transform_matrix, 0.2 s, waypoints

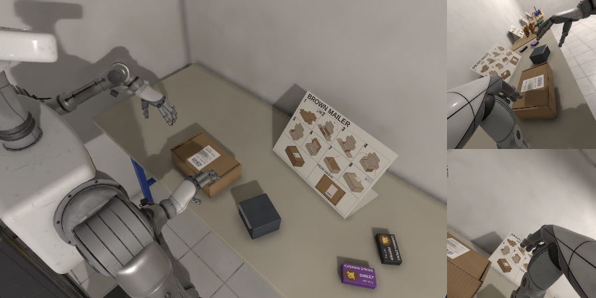R 422 -56 1010, 76 -5 -65, 65 -4 76, 100, tips 9 -7 134, 25 109 136, 7 109 136, -11 109 132. L 509 307 1041, 4 -8 -100, -43 90 -9, 104, tips 9 10 133, 25 -109 136, 6 -112 135, -11 -113 131. Base. Camera 27 -559 1890, 47 49 -73, 71 -71 -1
right matrix: 0.067 0.645 0.761 0.422 0.998 -0.041 -0.054 -0.056 -0.004 0.763 -0.647 1.010; gripper: 0.100; thumb: 0.009 -0.007 0.134; index: 0.025 0.109 0.136; middle: 0.007 0.109 0.136; ring: -0.011 0.109 0.132
left matrix: -0.902 -0.429 0.038 0.509 -0.431 0.898 -0.084 0.307 0.002 -0.093 -0.996 1.041; gripper: 0.104; thumb: 0.009 0.010 0.133; index: 0.025 -0.109 0.136; middle: 0.006 -0.112 0.135; ring: -0.011 -0.113 0.131
base: 0.000 0.000 0.000

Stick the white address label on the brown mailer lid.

right matrix: 0.073 0.642 0.763 0.423 0.997 -0.042 -0.060 -0.057 -0.006 0.765 -0.643 1.010; gripper: 0.104; thumb: 0.008 -0.010 0.133; index: 0.025 0.112 0.135; middle: 0.007 0.113 0.136; ring: -0.011 0.112 0.132
left matrix: -0.900 -0.435 0.037 0.510 -0.437 0.896 -0.078 0.309 0.001 -0.087 -0.996 1.040; thumb: 0.008 0.010 0.133; index: 0.025 -0.113 0.135; ring: -0.011 -0.113 0.132
